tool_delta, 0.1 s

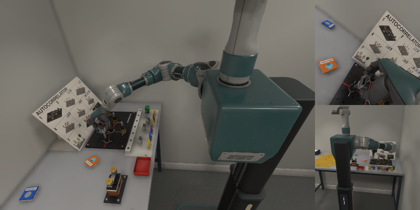R -330 575 641, 0 100 -2, -99 0 12, 36, tips 15 20 124, 24 71 126, 6 71 126, -10 43 56, -22 42 51. Base. Camera 698, -3 57 82, 100 5 0

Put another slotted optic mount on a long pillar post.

R500500505500500500485t501509499i499496499m500496499r500500500l500500500 B500500500
